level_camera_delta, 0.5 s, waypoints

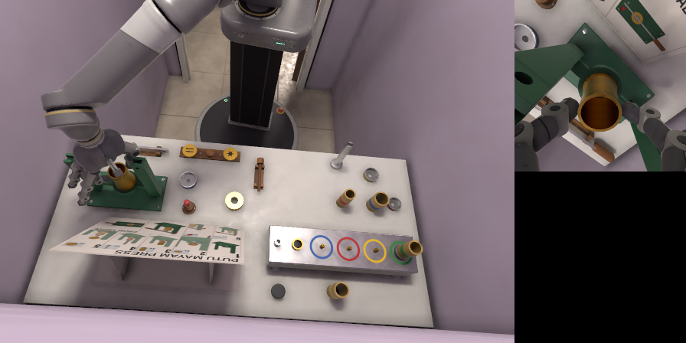R -325 804 364, 0 100 0, -79 0 -62, 49, tips 0 -37 176, 30 113 167, 0 35 178, -30 112 168. Base. Camera 1771, 7 90 42, 100 -8 0

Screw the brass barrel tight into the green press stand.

R499501501500396500507t500498500i500508494m500503500r500509493 B500500500
